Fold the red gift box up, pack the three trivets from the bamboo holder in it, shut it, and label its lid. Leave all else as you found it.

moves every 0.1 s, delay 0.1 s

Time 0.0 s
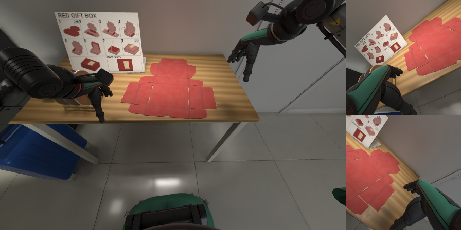C553 R557558347501600500487500599096t515488623i521606624m504606625r487607622l472604602e616545269 L443580321501600500512500401096t515512623i521394624m504394625r487393622l472396602e388569245

hold
R500495499e501494499 L500496500
R500488499501500500500e501484497 L500488499501500500500e508499498
R500481499e501476495 L500481499e513496496
R500481499e500475495 L500481499e515495495
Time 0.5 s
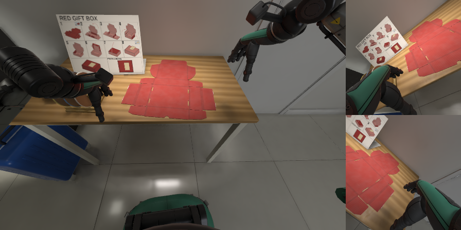C552 R557558348501600501487499599096t515488623i521606624m504606625r487607622l472604602e616544269 L443579323501600501512501401096t515512623i521394624m504394625r487393622l472396602e390572246

R500489500e500482497 L500489500e513498497
R500499501499500500500e500493499 L500498500499500500500e510504499
L500503501e505505500
hold
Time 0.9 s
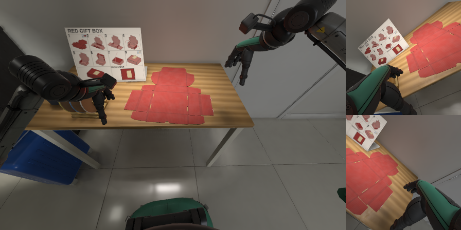C551 R556560351501600500487500599096t515488623i521606624m504606625r487607622l472604602e616544271 L442582325501600500512500401096t515512623i521394624m504394625r487393622l472396602e394577248

hold
hold
hold
R498500500500500502500
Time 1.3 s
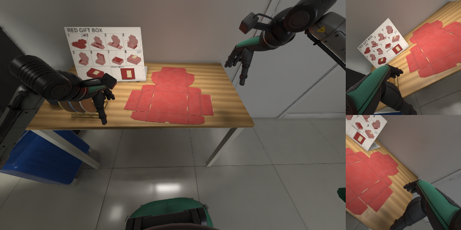C551 R556560351500600500487500599096t515488623i521606624m504606625r487607622l472604602e616544271 L442582325501600500512500401096t515512623i521394624m504394625r487393622l472396602e394577248

R494500500499501505500
R488501500498503510500
R481501500498504515500e500502499
R476500499497505520500e501500498
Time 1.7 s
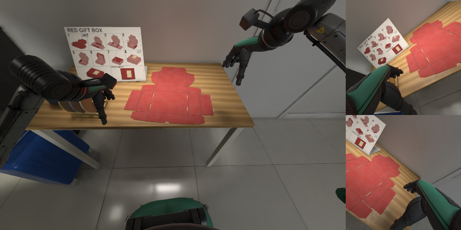C551 R551560351488599498490501600096t515488623i521606624m504606625r487607622l472604602e615545271 L442582325501600500512500401096t515512623i521394624m504394625r487393622l472396602e394577248

R471497499495507525500e501500498
R467495498492509530500e501502498
R464491498490510534500e501503498
R464487498487512538500e501504497
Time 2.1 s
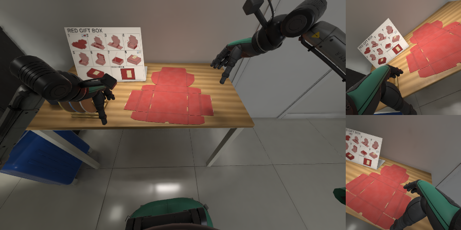C551 R536558349449586492500509600096t515488623i521606624m504606625r487607622l472604602e616546270 L442582325501600500512500401096t515512623i521394624m504394625r487393622l472396602e394577248

R464480500483514542500e501504497
R467473501479516546500e501504496
R472469504474518550500e501505496
R480464508470519552500e502505495
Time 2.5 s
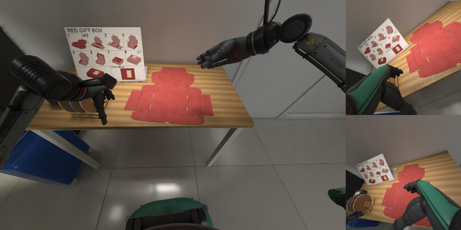C551 R521546350407536491506541591096t515488623i521606624m504606625r487607622l472604602e616548269 L442582325501600500512500401096t515512623i521394624m504394625r487393622l472396602e394577248

R490462514466519555500e502505495
R501461520462519557500e501504496
R513465526459518558500e501505495
R523470530457517560500e501506495
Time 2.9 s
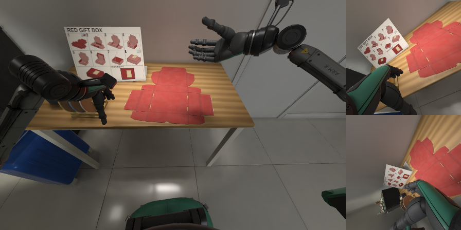C551 R520528358410461519478578559096t515488623i521606624m504606625r487607622l472604602e616549268 L442581325501600500512500401096t515512623i521394624m504394625r487393622l472396602e394577248

R532476532456516563500
R537483532455514565500
R538488528456512567500 L500499500
R535494522458510569500
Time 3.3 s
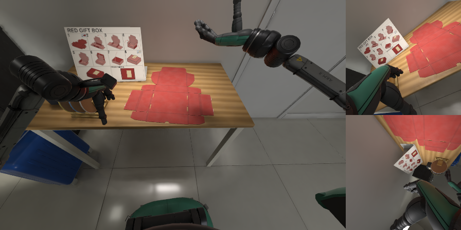C551 R536519373473434570420556522096t515488623i521606624m504606625r487607622l472604602e616551266 L442582325501600500512500401096t515512623i521394624m504394625r487393622l472396602e394577248

R530500515460508570500e497508501
R522508508461506570500e496508502
R515517502463505567500e496507503
R509527497464506563500e496508503
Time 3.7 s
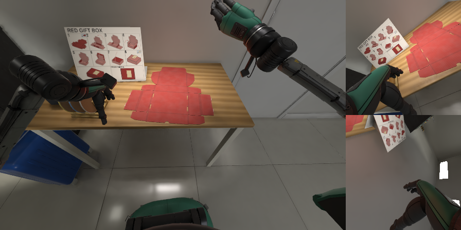C551 R549524379525486596406475521096t515488623i521606624m504606625r487607622l472604602e615554267 L442581325501600500512500401096t515512623i521394624m504394625r487393622l472396602e394577248

R506533493466508557500e496507503
R503537490467509552500e496506502
R502538487469511545500e497505502
R502538485471513539500e497504502
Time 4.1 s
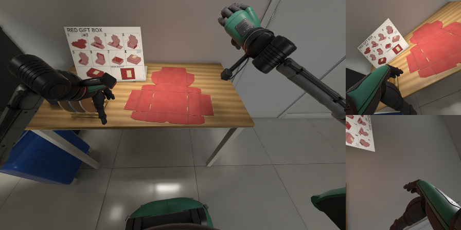C551 R551541375523551583447435555096t515488623i521606624m504606625r487607622l472604602e614557268 L442581325501600500512500401096t515512623i521394624m504394625r487393622l472396602e394577248

R504535485474514532500e498503502
R505531485477514526500e499501501
R505528485480513521500e499501501
R504522486483512517500e498501502
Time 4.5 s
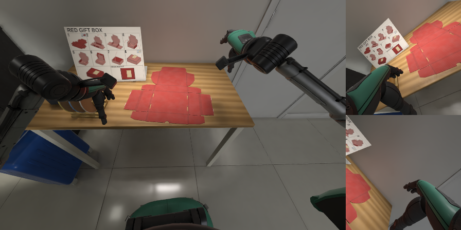C551 R552556368509582557486445582096t515488623i521606624m504606625r487607622l472604602e613557268 L442581325501600500512500401096t515512623i521394624m504394625r487393622l472396602e394577248

R504518488486510513500e498501502
R503514490489508509500e498501502
R502509493492506506500e499500501
R501504496e499500501
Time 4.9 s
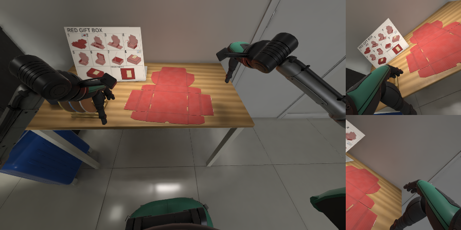C551 R553563363503591542504458591096t515488623i521606624m504606625r487607622l472604602e613558268 L442581325501600500512500401096t515512623i521394624m504394625r487393622l472396602e394577248

R501501499
hold
R500500500500500500500
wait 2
R500499500 L498498504502501500500
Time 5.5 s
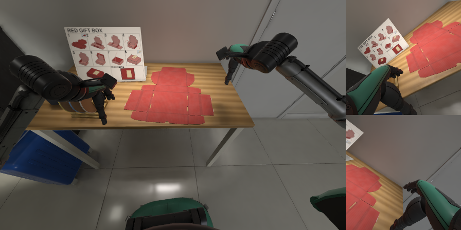C551 R553563363502591541505459591096t515488623i521606624m504606625r487607622l472604602e613558268 L442582325501600500512500401096t515512623i521394624m504394625r487393622l472396602e394577248

L495494511505503501500e491491498
L490490520509505501500e482481496
L484484527513506501500e476472493
L479479531516507500500e473467489
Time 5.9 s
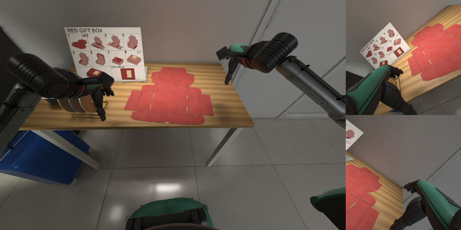C551 R553563363502591541505459591096t515488623i521606624m504606625r487607622l472604602e613558268 L440579331500600509507509401096t515512623i521394624m504394625r487393622l472396602e388571246

L475474531517507500500e473464485
L474472527517506500500e476464483
L475471521516505500500e480467482
L478475515513504500500e486474484
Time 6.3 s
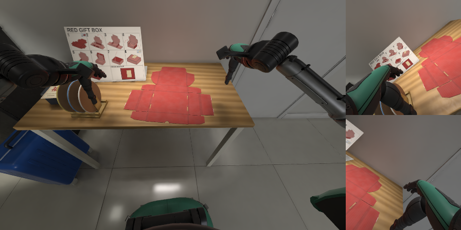C551 R553563363502591541505459591096t515488623i521606624m504606625r487607622l472604602e613558268 L430568344501595531498531405096t515512623i521394624m504394625r487393622l472396602e378556240

L485483509508503500500e491484489
L493491504e496492494
hold
L500499500501500499500
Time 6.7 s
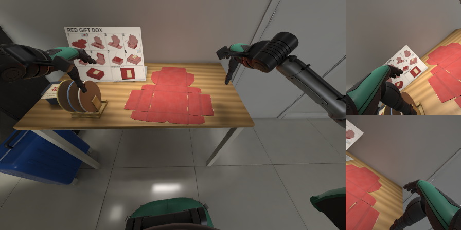C551 R553563363502591541505459591096t515488623i521606624m504606625r487607622l472604602e613558268 L425562348502592540495540409096t515512623i521394624m504394625r487393622l472396602e376552238

hold
L500500500
Re495511501
Re487524502
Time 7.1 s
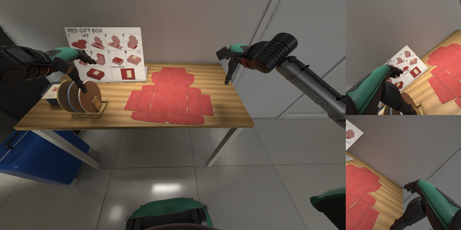C551 R553563363502591541505459591096t515488623i521606624m504606625r487607622l472604602e612559268 L425562348503591541495541409096t515512623i521394624m504394625r487393622l472396602e376552237

Re480534502
R500500500e475536502
R500501499e471536501
R500501499499500500500e468534501
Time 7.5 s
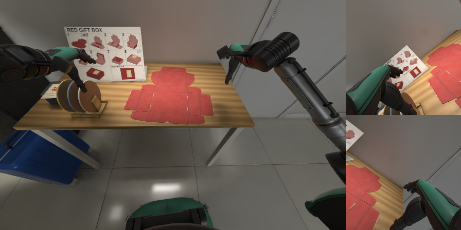C551 R553562363502591541505459591096t515488623i521606624m504606625r487607622l472604602e603573269 L425562348503591541495541409096t515512623i521394624m504394625r487393622l472396602e376552237

Re464532502
R499501500e461531502
Re459528502
R499501500e457525501
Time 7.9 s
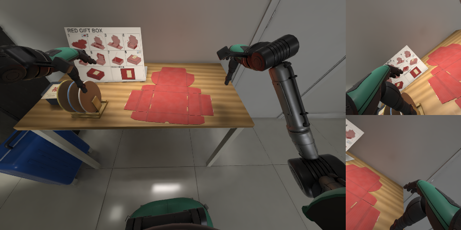C551 R553563363501591540505460591096t515488623i521606624m504606625r487607622l472604602e587586270 L425562348503591541495541409096t515512623i521394624m504394625r487393622l472396602e376552237

R499501499500500499500e455521501
Re464515501
hold
hold
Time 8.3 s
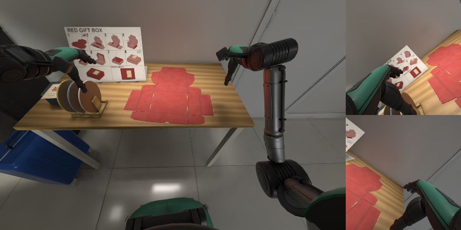C551 R553563363502591541505459591096t515488623i521606624m504606625r487607622l472604602e574592270 L425562348503591541495541409096t515512623i521394624m504394625r487393622l472396602e376552237

hold
hold
hold
B503495504
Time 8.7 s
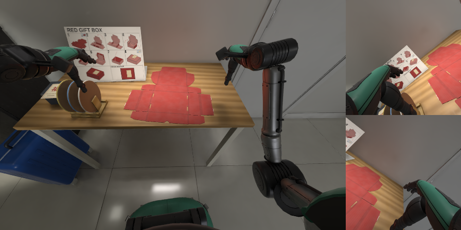C551 R553563363502591541505459591096t515488623i521606624m504606625r487607622l472604602e574592270 L425562348503591541495541409096t515512623i521394624m504394625r487393622l472396602e376552237

B509485511
B516471522
B523460530
B528452536
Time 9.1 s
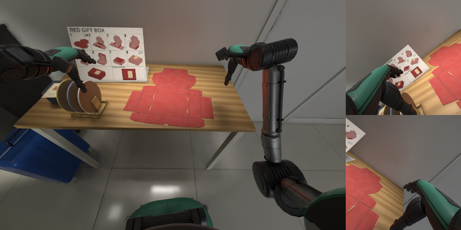C551 R553562363503591541505459591096t515488623i521606624m504606625r487607622l472604602e574592270 L425562348503591541495541409096t515512623i521394624m504394625r487393622l472396602e377552238

B530449538
B529450538
B526456534
B520466527
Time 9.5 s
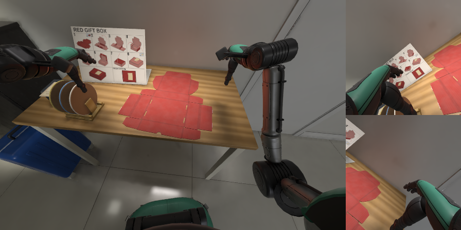C551 R553563362502591541505459591096t515488623i521606624m504606625r487607622l472604602e573592269 L424562348503591541495541409096t515512623i521394624m504394625r487393622l472396602e375552237

B512478516
hold
hold
hold
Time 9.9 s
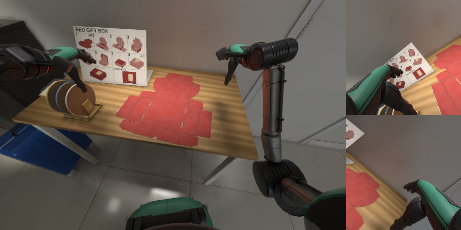C551 R553563363502591541505459591096t515488623i521606624m504606625r487607622l472604602e573592270 L425562348503591541495541409096t515512623i521394624m504394625r487393622l472396602e376552237

hold
hold
hold
hold
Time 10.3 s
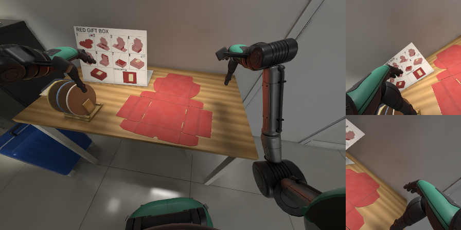C551 R553563362502591541505459591096t515488623i521606624m504606625r487607622l472604602e573592270 L425562348503591541495541409096t515512623i521394624m504394625r487393622l472396602e376552237

hold
R496516495494502501500 L507517511495501502500
R494533492487504502500 L516535524490503504500
R492544491483506502500 L523546531487504506500
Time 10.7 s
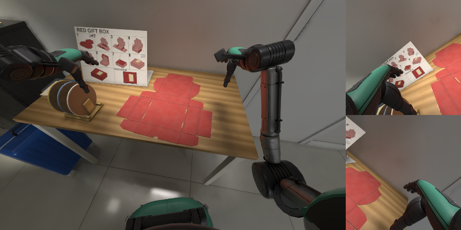C551 R552569361502594533508467594096t515488623i521606624m504606625r487607622l472604602e573593269 L428569352501594534492534406096t515512623i521394624m504394625r487393622l472396602e380557244

R492543491483506503500 L523545531487503506500
R491542489483506503500 L522544529487503506500
R491541488484505503500 L521543529487504506500
R492542489484505502500 L521544529487504506500
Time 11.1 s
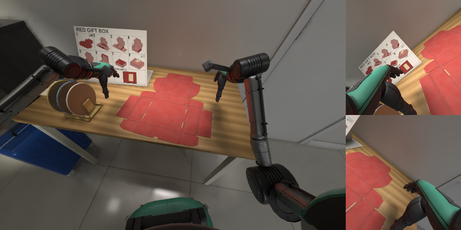C551 R548587356500600510517490598096t515488623i521606624m504606625r487607622l472604602e568595267 L436587363495599516485515402096t515512623i521394624m504394625r487393622l472396602e392564261

R492543490483506502500 L522545530488503506500
R492542490483506502500 L522545530488503506500
R493539490485505502500e497501498 L520542528489503506500
R496525493490503502500e502500499 L513527518493502504500
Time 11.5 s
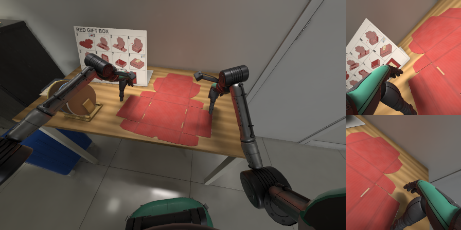C551 R545604351497599487525514596096t515488623i521606624m504606625r487607622l472604602e565597265 L445606374487599498480495402096t515512623i521394624m504394625r487393622l472396602e409565275

hold
hold
R499498499
hold
